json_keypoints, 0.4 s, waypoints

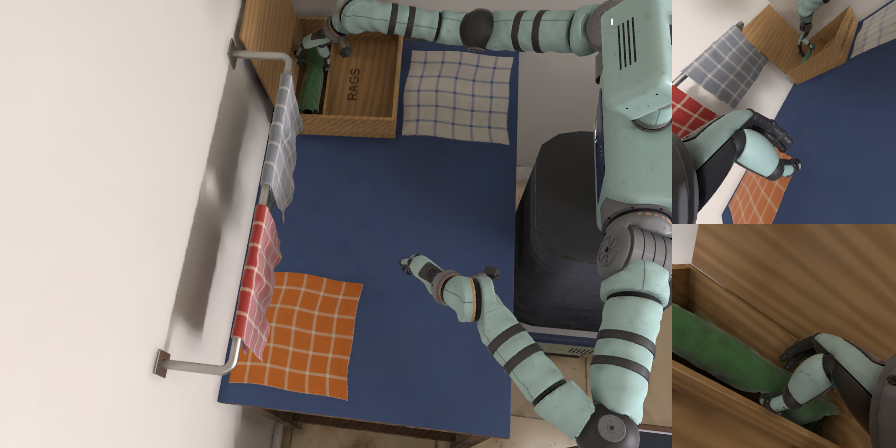R 751 -315 57, 9 16 -98, 99 -13 7, 48, tips 13 9 105, 18 71 105, 3 68 106. L 446 246 142, 16 -12 -98, -80 56 -20, 20, tips 13 -23 104, 18 -56 105, 4 -56 105. Base. Camera 455 640 1364, 13 -37 -92, -99 -12 -9
{"right": {"points": [740.4, -334.7, 175.0, 717.6, -310.7, 54.8, 785.0, -319.4, 59.6], "thumb": [13.3, 8.7, 104.6], "index": [18.0, 71.4, 105.4], "middle": [3.3, 67.5, 105.6]}, "left": {"points": [426.6, 260.6, 259.3, 430.1, 257.4, 137.7, 462.4, 234.7, 145.9], "thumb": [12.7, -22.9, 104.3], "index": [17.9, -56.1, 105.2], "middle": [3.7, -55.5, 105.2]}, "base": [0.0, 0.0, 0.000]}

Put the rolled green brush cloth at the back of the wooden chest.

{"right": {"points": [740.4, -334.2, 176.6, 707.0, -309.4, 55.6, 794.8, -320.1, 61.7], "thumb": [11.3, -5.1, 102.1], "index": [17.9, 71.0, 105.3], "middle": [4.3, 80.2, 103.6]}, "left": {"points": [426.1, 261.0, 259.3, 429.0, 258.1, 137.6, 462.5, 234.6, 146.1], "thumb": [12.7, -20.9, 104.4], "index": [17.9, -57.6, 105.2], "middle": [3.7, -57.5, 105.2]}, "base": [0.2, -0.2, 0.000]}
